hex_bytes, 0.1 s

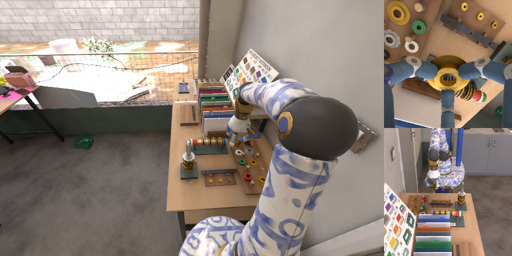R 196 524 478, 0 100 0, -100 0 0, 30, tips 0 -23 132, 19 11 131, -21 11 132. Base. Camera 735, 0 68 74, 100 0 0

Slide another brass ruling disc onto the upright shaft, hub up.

826906790800800800E48800800800800800800800800800800800800
